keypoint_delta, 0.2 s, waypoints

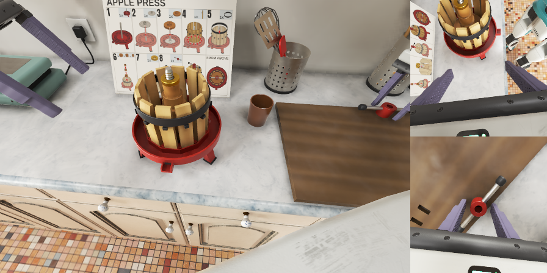R 572 408 444, 0 100 0, -41 0 91, 61. L -273 230 316, 50 86 2, 3 0 -100, 128. Base. Head -19 51. Camera 448, 0 78 63, 100 0 0

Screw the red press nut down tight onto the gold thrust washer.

R500500500484500537516500463 L500500500 B500500500 E499500
